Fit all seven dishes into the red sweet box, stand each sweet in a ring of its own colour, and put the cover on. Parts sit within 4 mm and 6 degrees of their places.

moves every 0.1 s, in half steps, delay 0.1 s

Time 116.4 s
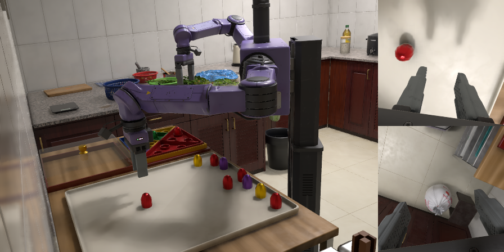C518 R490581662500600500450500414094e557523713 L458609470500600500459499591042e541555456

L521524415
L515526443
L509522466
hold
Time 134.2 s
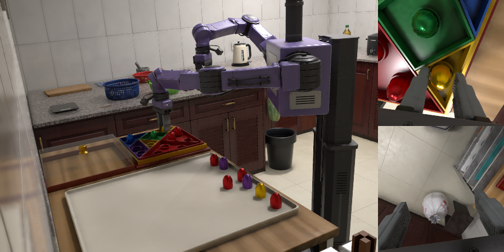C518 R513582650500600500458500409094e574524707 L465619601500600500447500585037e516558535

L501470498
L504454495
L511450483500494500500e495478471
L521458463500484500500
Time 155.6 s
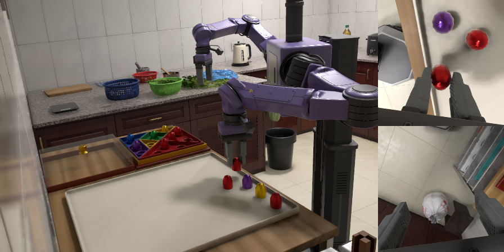C518 R513581649500600500458500409094e574524707 L527614495500600500401500484029e598563450

L435482627
L436492630
L437498631
L437500631
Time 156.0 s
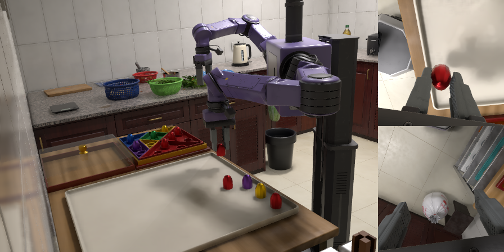C518 R513581650500600500458500409094e574524707 L517610514500600500401500485029e571554451

L437500631
L439500632e368462590
L439500632e379472598
L440500634e390478607
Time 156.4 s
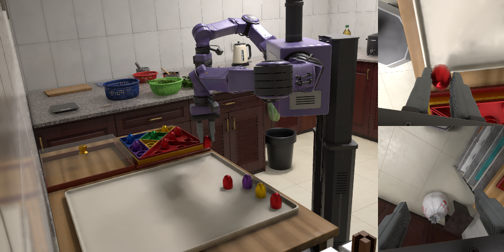C518 R512581650500600500458500409094e574524707 L506610535500600499401500485029e547545463

L441500632e401482616
L444502626e416488612
L447504619502500501500e430496608
L456508601e446502595
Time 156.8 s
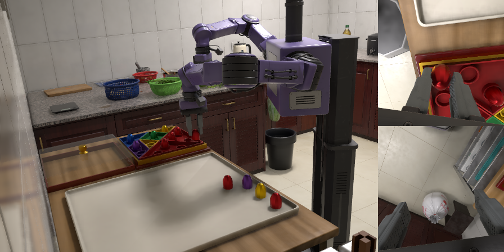C518 R512582650500600500458500409094e574523707 L496610558501600499401500485029e527542484

L465514580e460508576
L476516553
L484514530
L492510514
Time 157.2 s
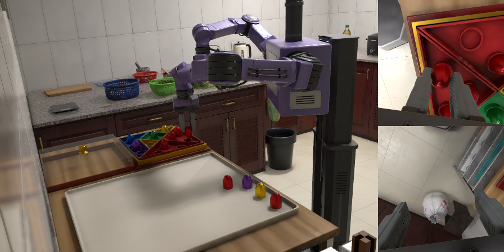C518 R512582650500600500458500409094e574523707 L491612570500600500401500485029e522542494

hold
hold
hold
hold
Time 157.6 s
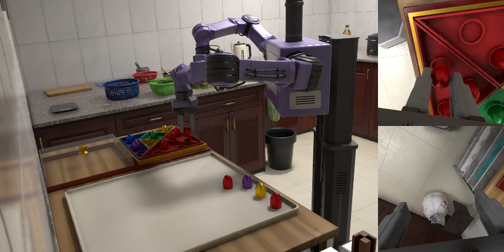C518 R513581650500600500458500409094e574524707 L490613572500600500401500485029e521543495

L498506499
L497512498
L497520498
L498526499
L501526498
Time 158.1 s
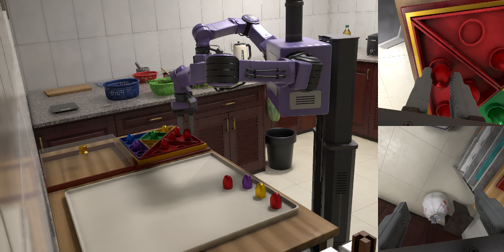C518 R513581650500600500458500409094e574524707 L489615571500600500401500485029e521544495

L501524498
L501518498
hold
L500506500
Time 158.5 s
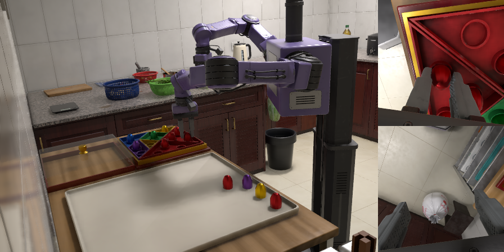C518 R513581650500600500458500409094e574524707 L489619571500600500401500485029e521545496

L500502500500500500510
L500502500500500500508
L500500500
hold
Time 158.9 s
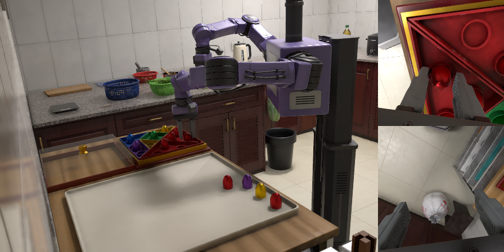C518 R513581650500600500458500409094e574524707 L489619571500600500401500485037e521546496

L500498500
L500488500
L500476500e502492497
L500462497e505486494
L503454490e508484486
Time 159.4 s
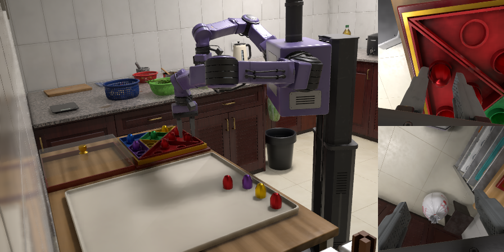C518 R512582650500600500458500409094e574524707 L489617571500600500401500485037e521545496

L510460467
L517470442
L529482408
L537492382e562502396
